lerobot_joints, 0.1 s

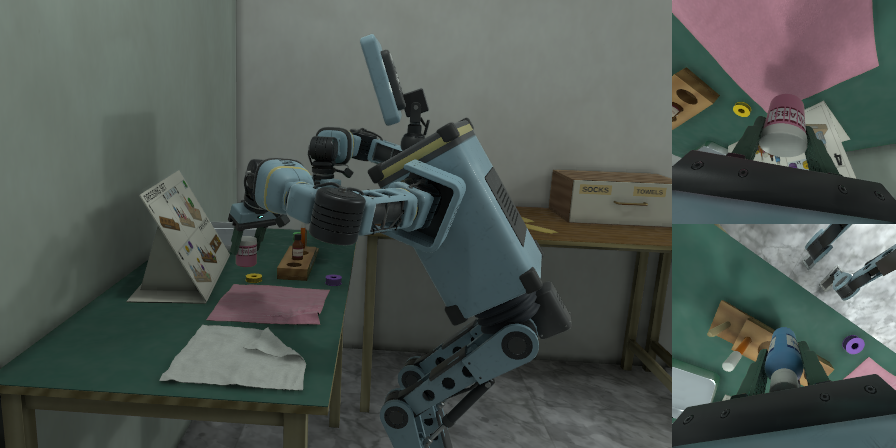R joints 136 20 -88 112 104 -91 32, 413 -31 926, 0 0 -100, -86 50 0, 40. L joints 141 80 -98 123 92 -73 14, 478 343 919, 35 -20 -92, 50 86 0, 52. Torso joints 316. Base. Camera -195 1658 1316, 31 -93 -22, -95 -32 3
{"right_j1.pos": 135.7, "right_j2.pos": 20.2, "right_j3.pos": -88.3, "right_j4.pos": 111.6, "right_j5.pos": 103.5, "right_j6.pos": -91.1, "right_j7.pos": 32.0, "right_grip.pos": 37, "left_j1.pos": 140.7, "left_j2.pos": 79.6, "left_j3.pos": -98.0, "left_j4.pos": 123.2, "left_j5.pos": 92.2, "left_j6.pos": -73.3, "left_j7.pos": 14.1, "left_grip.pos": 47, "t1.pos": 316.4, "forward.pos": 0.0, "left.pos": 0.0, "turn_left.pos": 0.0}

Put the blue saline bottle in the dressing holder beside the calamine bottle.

{"right_j1.pos": 136.4, "right_j2.pos": 19.9, "right_j3.pos": -87.5, "right_j4.pos": 111.0, "right_j5.pos": 104.5, "right_j6.pos": -91.9, "right_j7.pos": 31.9, "right_grip.pos": 30, "left_j1.pos": 140.7, "left_j2.pos": 79.7, "left_j3.pos": -98.0, "left_j4.pos": 123.2, "left_j5.pos": 92.2, "left_j6.pos": -73.3, "left_j7.pos": 14.1, "left_grip.pos": 39, "t1.pos": 316.4, "forward.pos": 0.0, "left.pos": 0.0, "turn_left.pos": 0.0}
